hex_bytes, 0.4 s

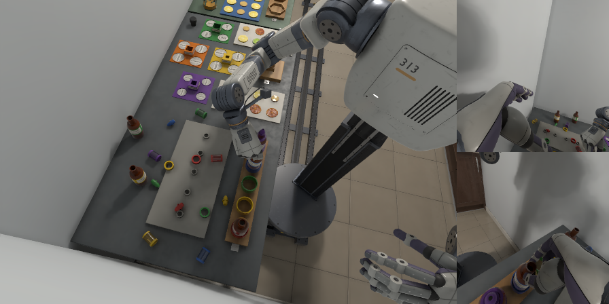R 131 730 372, 31 94 10, 29 0 -96, 8, tips 15 30 124, 15 61 126, 7 45 63, -10 42 56, -22 42 51. L 296 446 52, -57 52 63, 82 41 40, 96, tips 15 11 123, 21 -104 125, 4 -104 125, -13 -105 122, -28 -103 103. Base. Camera 860, 4 89 45, 100 -5 0

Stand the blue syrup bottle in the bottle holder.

7DD7FB87D800800800E607EE7338317E38C18338008008007FD8037F9800800800800800800800800800000800800800800800800800800800800800800800800800800800800
